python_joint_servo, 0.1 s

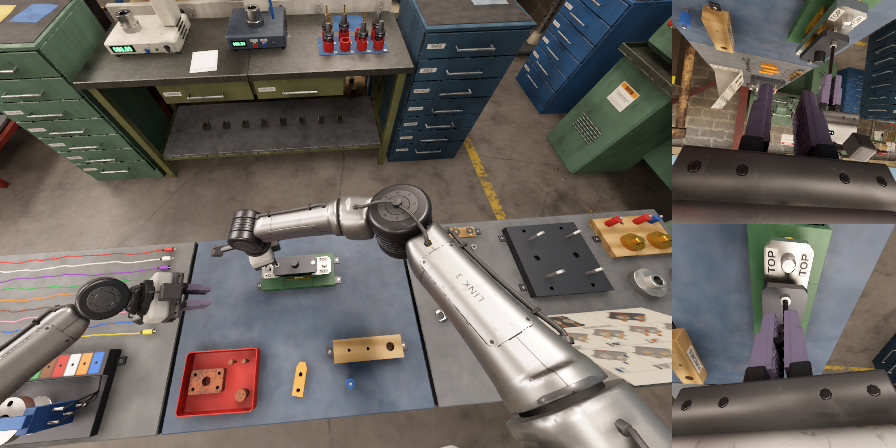R joints 76 -7 -107 67 83 -71 -22, 489 132 1035, 0 0 -100, 99 16 0, 6. L joints 37 71 -61 114 109 -52 -69, 394 273 1101, 0 -71 -71, 100 0 0, 22. Torso joints 562. Base. Camera 222 -12 1692, 45 -9 -89, -19 -98 0
right.servo_j([1.322, -0.121, -1.871, 1.173, 1.442, -1.231, -0.379])
right.gripper.move(0.006)
left.servo_j([0.650, 1.245, -1.071, 1.988, 1.910, -0.904, -1.200])
left.gripper.move(0.022)
torso.move(0.562)
base.move(0.000, 0.000, 0.000)

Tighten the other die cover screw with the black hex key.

right.servo_j([1.359, -0.117, -1.881, 1.204, 1.469, -1.234, -0.360])
right.gripper.move(0.000)
left.servo_j([0.654, 1.248, -1.069, 1.992, 1.912, -0.907, -1.196])
torso.move(0.559)
